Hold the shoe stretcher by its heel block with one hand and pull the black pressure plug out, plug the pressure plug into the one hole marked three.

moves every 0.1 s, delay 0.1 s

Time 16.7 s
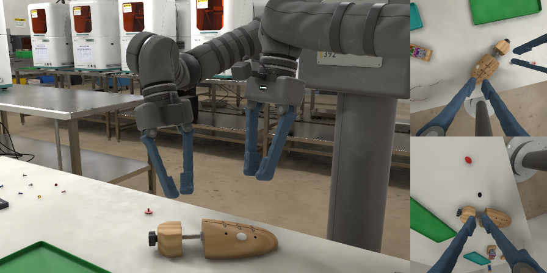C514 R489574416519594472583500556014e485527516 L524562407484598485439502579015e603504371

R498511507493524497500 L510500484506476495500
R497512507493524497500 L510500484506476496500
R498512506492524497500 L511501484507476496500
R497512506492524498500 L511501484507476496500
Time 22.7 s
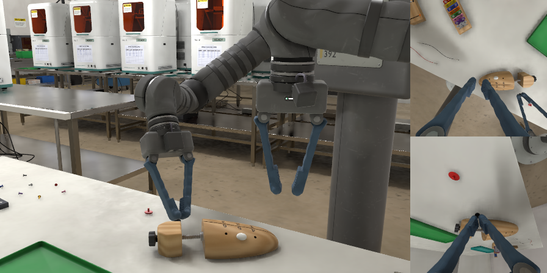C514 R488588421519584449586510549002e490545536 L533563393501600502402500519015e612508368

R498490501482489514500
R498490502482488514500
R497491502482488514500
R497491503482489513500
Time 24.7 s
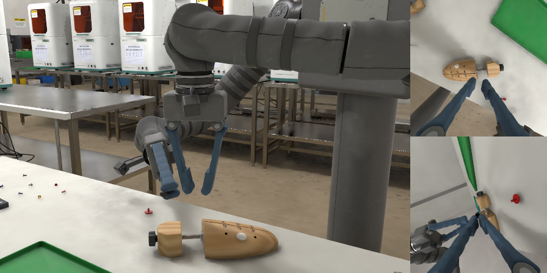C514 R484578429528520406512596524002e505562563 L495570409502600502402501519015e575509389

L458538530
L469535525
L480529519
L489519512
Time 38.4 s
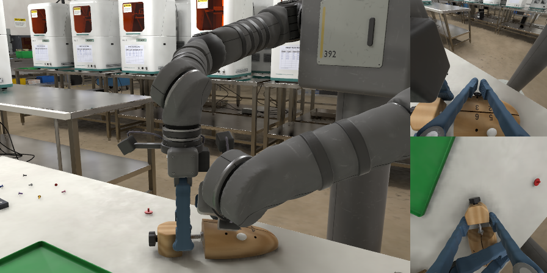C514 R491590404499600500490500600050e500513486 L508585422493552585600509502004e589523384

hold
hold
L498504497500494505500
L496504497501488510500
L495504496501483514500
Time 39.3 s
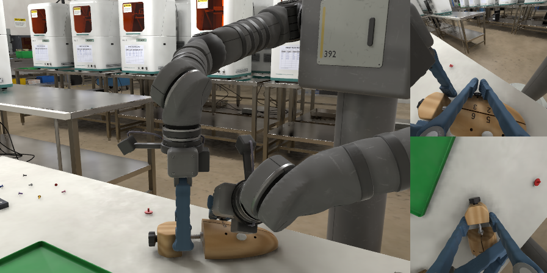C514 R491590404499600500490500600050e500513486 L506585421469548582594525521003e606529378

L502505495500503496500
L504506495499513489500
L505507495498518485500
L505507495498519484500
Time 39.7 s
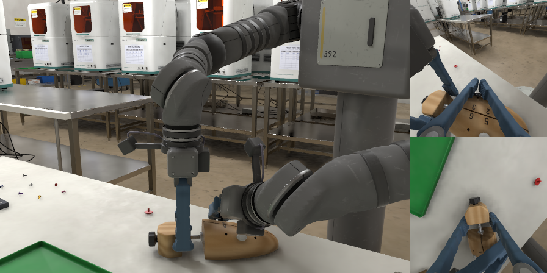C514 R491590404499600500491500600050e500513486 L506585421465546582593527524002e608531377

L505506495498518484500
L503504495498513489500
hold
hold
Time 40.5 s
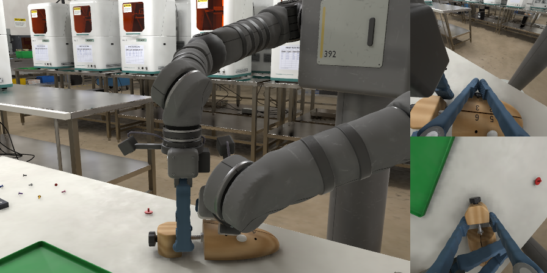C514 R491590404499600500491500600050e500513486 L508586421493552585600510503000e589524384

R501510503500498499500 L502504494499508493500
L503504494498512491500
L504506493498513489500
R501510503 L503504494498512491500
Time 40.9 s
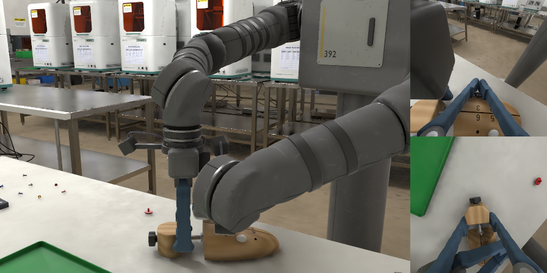C514 R491590404499600499491501600050e500513486 L509586421501552585600504496000e582523388

R502510503501498498500 L501502495
L503501497
hold
hold
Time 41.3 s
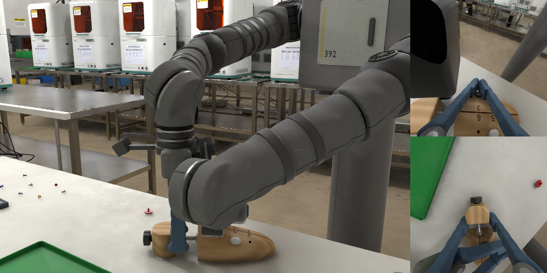C514 R489590404501600499492501600050e501513486 L507587419509554584599500489000e571522400

hold
hold
L508501502501500498500
R510508502 L506501503502496501500
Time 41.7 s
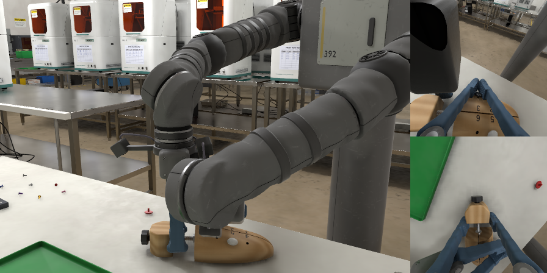C514 R489590404501600499492501600050e501513486 L507587419510554584599500489000e569522401

R508507501501497502490 L505500503502494504500
R504504500500498503490 L502496504503493505500
R501501500500499503460 L498495504502492506500
L498497502501493505500
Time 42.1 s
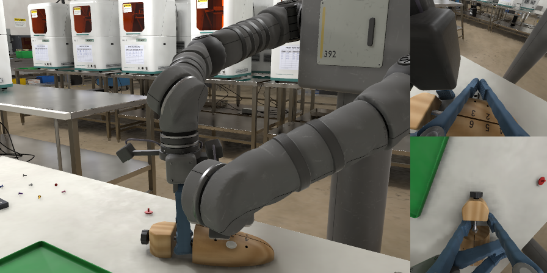C514 R491592405502600500490500599040e500514487 L508588419503553585600504495000e580522390

R500500500500499501500
hold
R500499500500500500500 L500501498500501499500
R500499500
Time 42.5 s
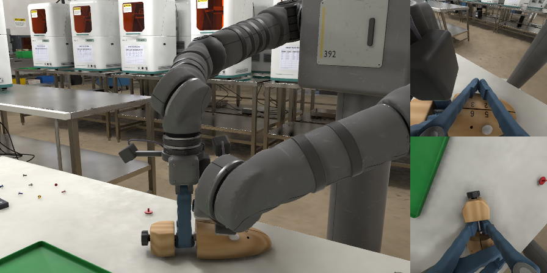C514 R491593405500600500490500599000e501515487 L508586421496552585600508500000e586523386

hold
hold
hold
L505496502
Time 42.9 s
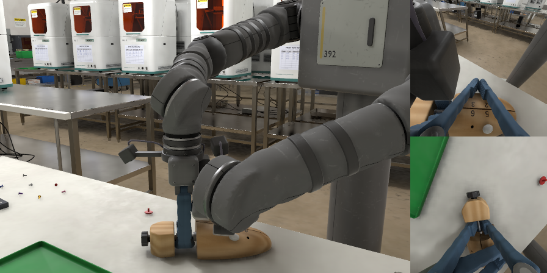C514 R491593404500600500490500600000e501515487 L508586420497552585600507499000e584523387

L510490505
L517481508
R499499501500500499540 L522473509
R498501502502501499540 L525466509
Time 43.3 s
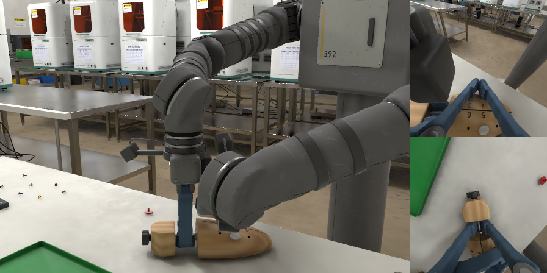C514 R492592404499600498489502599000e500515488 L510585421498552586600506499000e588522384

R500501501502501498540 L528465505
R501499500501501499540 L528467503
R500499500501500500540 L524472502
R500500500501500500539 L517481502
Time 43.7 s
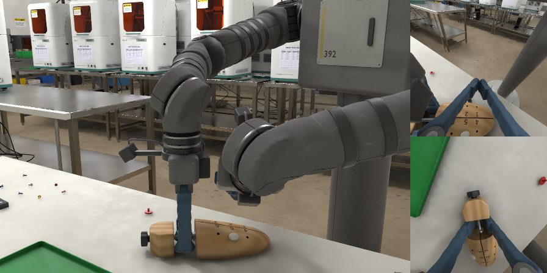C514 R491593405500600499490501599037e500515487 L518574424497553585600507499000e600518375

R500498500
R499489500
R498477500
R495464500
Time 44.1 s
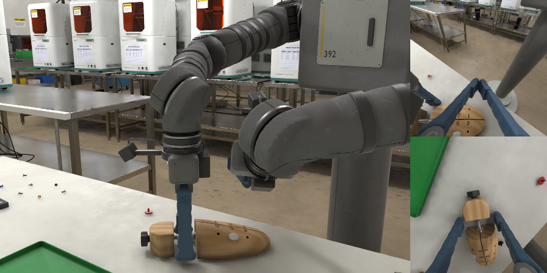C514 R491592405500600500490500599076e500514487 L522569424497553585600507499000e606516372

R492456499
R487457499
R483464498500500500500
R486477499
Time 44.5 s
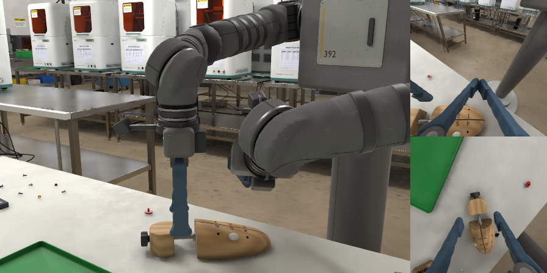C514 R489580404500600500490500599076e498507487 L523569424497552585600507499000e606516372

hold
hold
hold
hold
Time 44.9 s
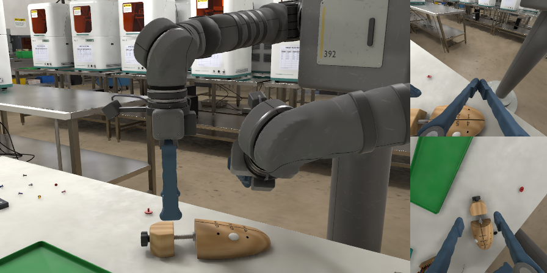C514 R486574404500600500490500599076e497503487 L523569424497552585600507499000e606516372

R496518500
R494536500
R494546500
R496543500
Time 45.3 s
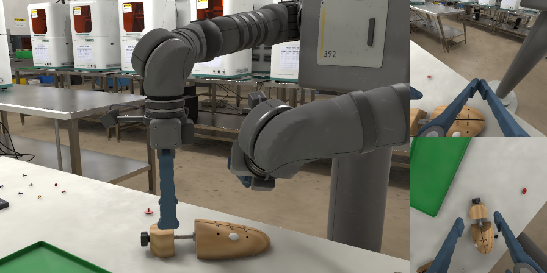C514 R485580404500600500490500599076e498505486 L522569424497552585600507499000e605516372

R498528500
hold
R500506500
R500502500500500501460
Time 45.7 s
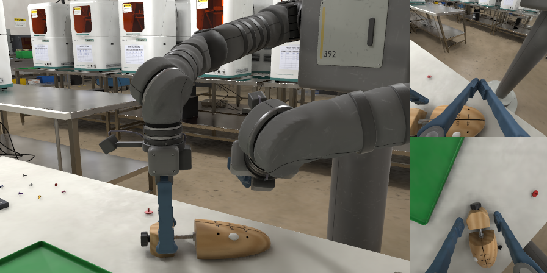C514 R484589404500600500490500599076e501511485 L522569424497552585600507499000e605516372

R500501500500500500460
R500500500500500500460
hold
R500500500500500500460
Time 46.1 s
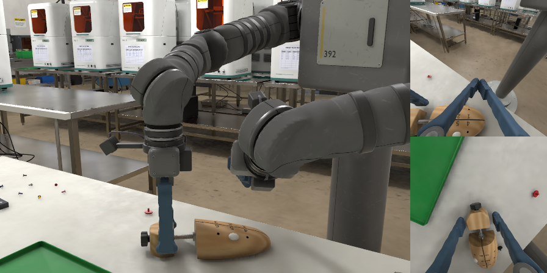C514 R484589404500600500490500599058e501511485 L522569424497552585600507499000e605516372

R500500500500500500490
R500500500500500500490
R500500500500500500490
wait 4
R498500500500506500500 L505496490502496499521
R496500500500512500500 L509492480503492498500
R493500502500519500500 L510491470504488498500
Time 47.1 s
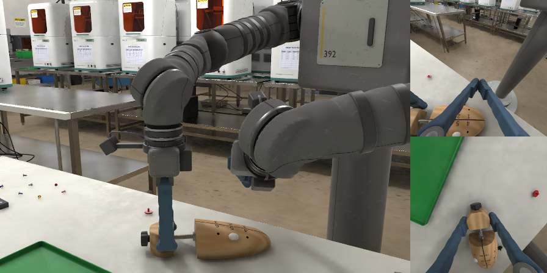C514 R484589404500600500491500600052e501511485 L523569424497552585600507499000e606516372

R490500504500522500500 L508492466505487498500
R486500507500523500500 L504494464505487498500
R483500509500524500500 L499496463506487498500
R479500512500524500500 L494498463505488498500
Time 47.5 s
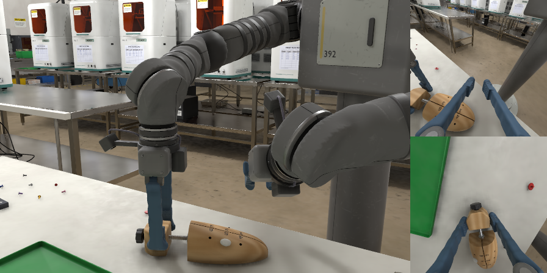C514 R481589405500600500513500599052e501511485 L525566414487548587599504513021e615516370

R475500515500524500500 L491500464505488498500
R471500518500524500500 L489502466504489498500
R469500519500523500500 L488503470503491499500
R470500519500521500500 L491503479502494499500
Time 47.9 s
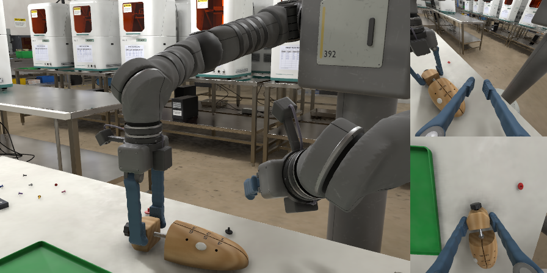C514 R474589409500600500538500592052e498512488 L523566402476544587597501526021e616517369

R473500517500517500524
R482500512500511500500
hold
hold
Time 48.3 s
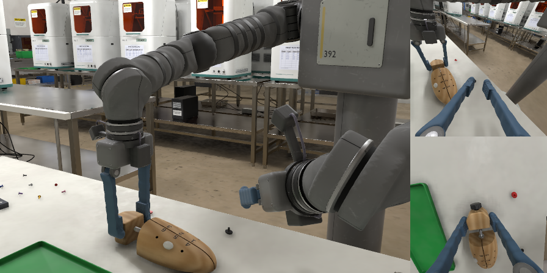C514 R465589415500600500556500583052e495512492 L521567397472542586595500531021e615518370

R499500501
hold
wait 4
R500498500
R501486500
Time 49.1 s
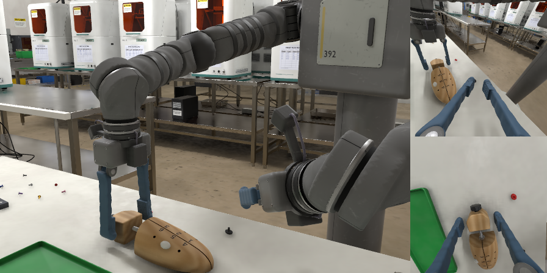C514 R464589415500600500558500582076e494512492 L521567397472543586595500531021e615518370

R504472500
R509460500499498499500e487484511
R516455500499495498460
R521458501497489495460
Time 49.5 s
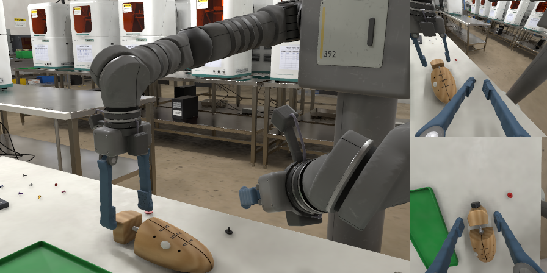C514 R465583415500600500557500582076e492509494 L521567397472543586595500531021e615518370

R527463501496483492460
R537471502495477489460
R546476501495472486477
R555485503496470485500
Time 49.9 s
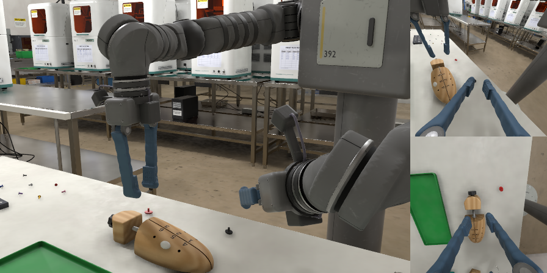C514 R473570415507600496544501590036e487504499 L521567397472542586595500531021e615518370

R559494503496469484500
R561504505498469483500
R560513506499468483500
R557521506500468483500
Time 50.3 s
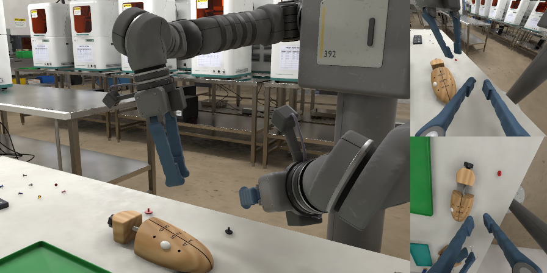C514 R491567416524597497512500599024e486505501 L521567397472542586595500531021e615518370

R552527507501469483500
R543531507502472484500
R534532506503476487500
R524531506503482491500
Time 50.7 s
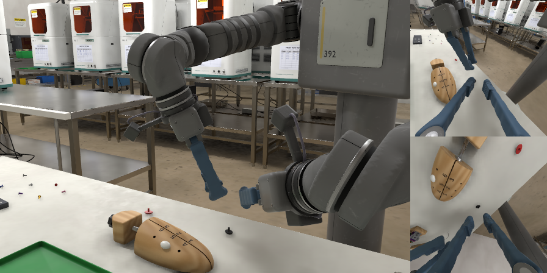C514 R508575418540591509478500598024e491509495 L521567397472543586595500531021e615518370

R517529505502487494500
R509520504
R504511502
hold
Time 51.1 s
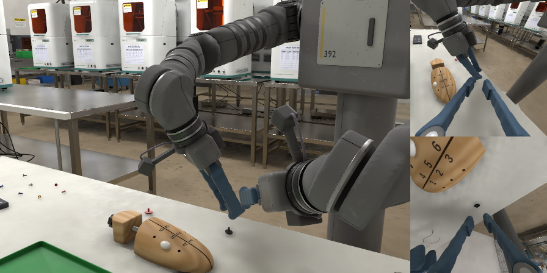C514 R514584420546587519462500592024e498513489 L521567397472543586595500531021e615518370

hold
hold
hold
R500506500
R500512500501500499500
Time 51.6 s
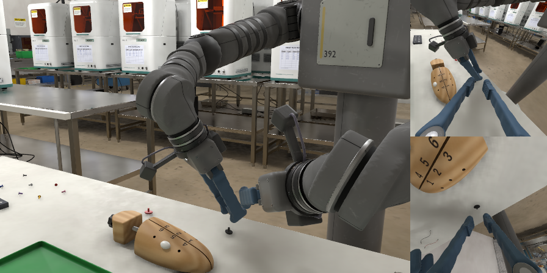C514 R515585420546587519461500592024e498514489 L521567397472543586595500531021e615518370

R501517500
R501518500
R500516500
R500514500
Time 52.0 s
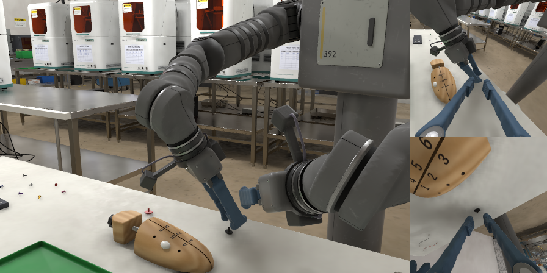C514 R515589420547586520461500592024e500516488 L521567397472543586595500531021e615518370

R500510500
R500507500
hold
hold
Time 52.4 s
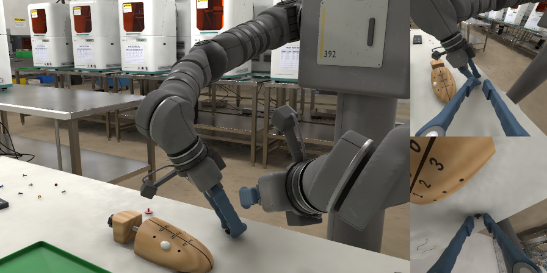C514 R515593420547586520461500592024e502517487 L521567397472543586595500531021e615518370

hold
R497499499
R495497499
R494496499
R497497499
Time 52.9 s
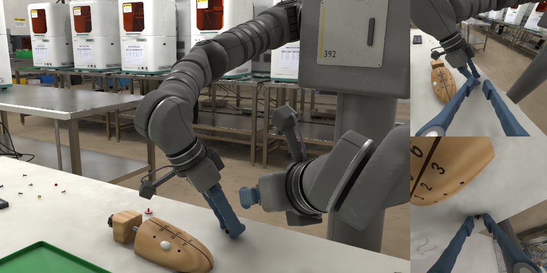C514 R514593420546586520461500592024e502517486 L521567397472543586595500531021e615518370

hold
hold
hold
R501500500
R503500501
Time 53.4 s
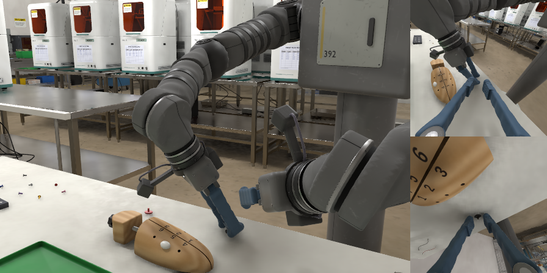C514 R513592420546586520461500592024e502517486 L521567397472543586595500531021e615518370

R504500501
R504500502
hold
hold
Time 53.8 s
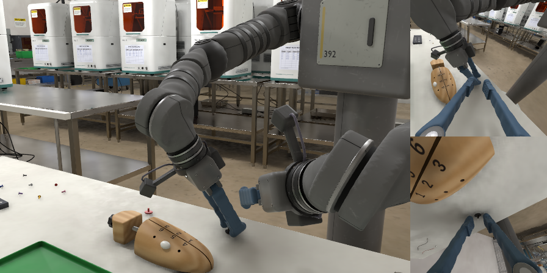C514 R515592420546586520461500592024e501517487 L521567397472543586595500531021e615518370

hold
hold
R500500500500500500476
hold
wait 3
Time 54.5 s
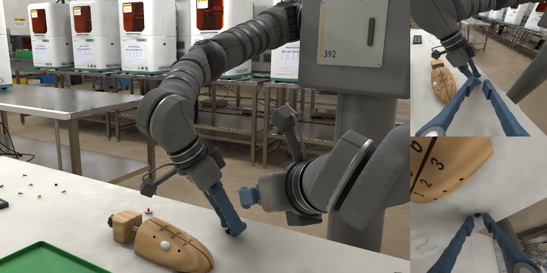C514 R515592420546586520461500592022e501517487 L521567397472543586595500531021e615518370

hold
hold
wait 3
R498492502497501499500
R496484504493501497500
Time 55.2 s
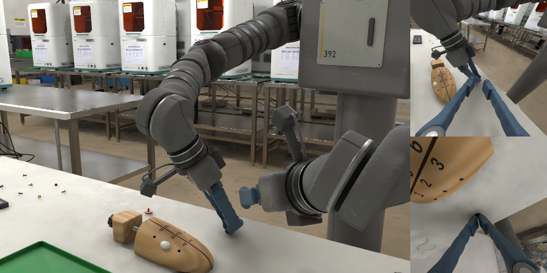C514 R515592420546586520461500592002e501517487 L521567397472543586595500531021e615518370

R494481504488502495500e471507537
R495483503483502492500
R496486502481502491500
R495487502479503490500 L499500501
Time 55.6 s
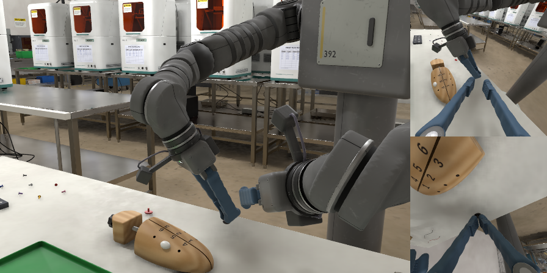C514 R513587421551586508463514592002e493518496 L521567397472542586595500531021e615518370

R494487502478503490500 L496502503
R494488503478503489500 L491505505
R493488503478503489500 L486507508
R493488502478503490500 L482509510
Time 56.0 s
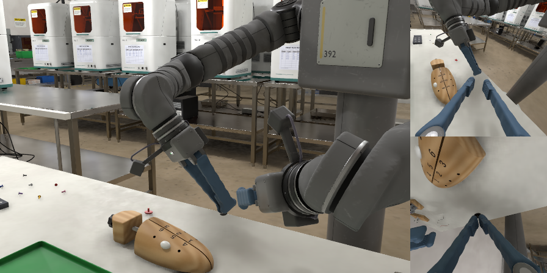C514 R512583422560579487468539587002e487525511 L519568398472542586595500531021e614518370

R492489502478503490500 L480510512
R492489503477503490500 L478511514
R491490503477503490500 L477511515
R491490503478503490500 L477510516
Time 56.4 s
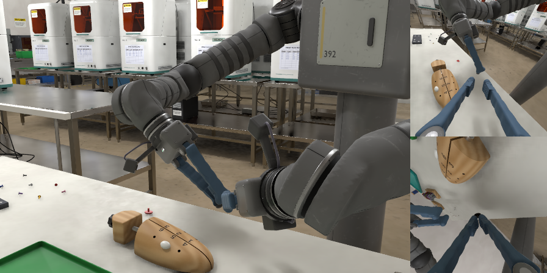C514 R509579423567567468476561575002e485533524 L513571402472542586595500531021e608520373

R491491503478503490500 L478509517
R490491503478503490500 L479509518
R489492504478503490500 L480508519
R489492504478503490500 L480508520
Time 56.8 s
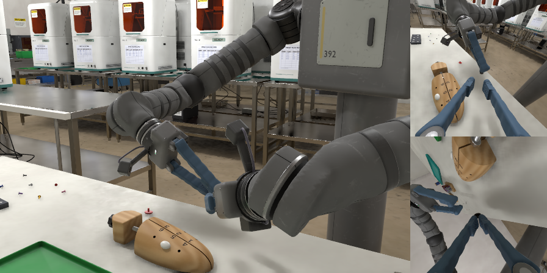C514 R506576424572549452485580559002e487541533 L506574407472542586595500531021e601522377

R488493505478503490500 L482506520
R488493505478504490500 L483505521
R487494505478504490500 L486503520
R487494505478503490500 L489501518501500501500
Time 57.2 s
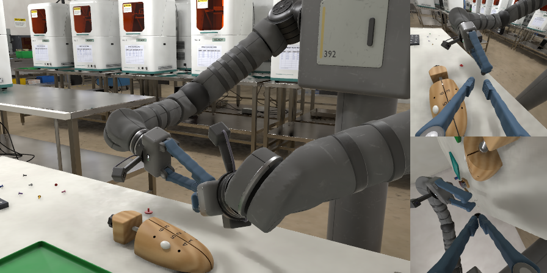C514 R503574425575528440496592539002e491547538 L500576414472543586595500531021e596524380

R487494505478503490500 L492500515
R488495504480503491500 L494499513
R492497503486502494500
hold
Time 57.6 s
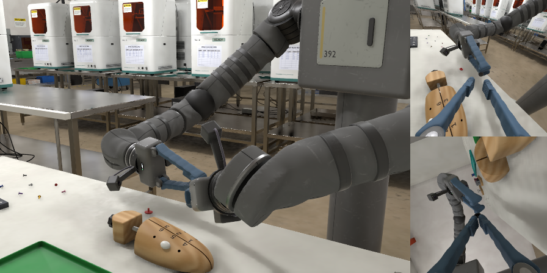C514 R499572427575506434507598517002e495552539 L498576419472542587595500531021e594526382

hold
hold
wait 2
L499500505
L497500510e500498499
